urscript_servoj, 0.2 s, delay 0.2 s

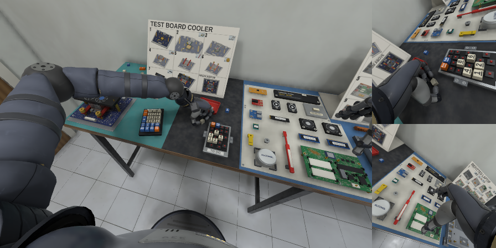R joints 83 94 -60 135 -102 82 -129, 400 -370 1038, 1 0 -100, 99 -17 1, 96, tips 15 -12 123, 21 106 124, 4 106 125, -13 107 122, -28 104 102. L joints 90 32 -106 98 83 -36 23, 525 3 850, -14 -11 -98, -65 76 0, 16, tips 17 -25 107, 17 -68 108, 6 -44 74, -9 -40 66, -21 -39 59. Torso joints 630. Base. Camera 125 12 1335, 61 10 -78, 16 -99 0
servoj([1.4568, 1.6429, -1.0492, 2.3523, -1.7804, 1.4396, -2.2535]) # right
rq_move(0) # right
set_thumb([0.015, -0.012, 0.123]) # right
set_index([0.021, 0.106, 0.124]) # right
set_middle([0.004, 0.106, 0.125]) # right
set_ring([-0.013, 0.107, 0.122]) # right
set_little([-0.028, 0.104, 0.102]) # right
servoj([1.5700, 0.5509, -1.8486, 1.7167, 1.4568, -0.6340, 0.4092]) # left
rq_move(213) # left
set_thumb([0.017, -0.025, 0.107]) # left
set_index([0.017, -0.068, 0.108]) # left
set_middle([0.006, -0.044, 0.074]) # left
set_ring([-0.009, -0.040, 0.066]) # left
set_little([-0.021, -0.039, 0.059]) # left
set_torso([0.630])
set_base([0.000, 0.000, 0.0000])

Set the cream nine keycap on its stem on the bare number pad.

servoj([1.5641, 0.5507, -1.8502, 1.7154, 1.4487, -0.6293, 0.4119]) # left
rq_move(235) # left
set_thumb([0.017, -0.029, 0.107]) # left
set_index([0.018, -0.060, 0.108]) # left
set_ring([-0.010, -0.040, 0.066]) # left
set_little([-0.021, -0.039, 0.060]) # left
